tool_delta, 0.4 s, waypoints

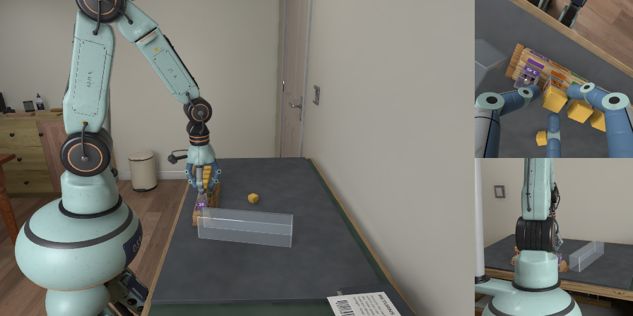R -118 425 859, 0 100 3, 1 -3 100, 41, tips 0 -28 146, 25 14 146, -25 14 146. Base. Camera 529, -1 36 93, 100 2 0

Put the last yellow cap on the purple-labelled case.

R460517458501500481501t500500500i500500501m501500500 B500500500
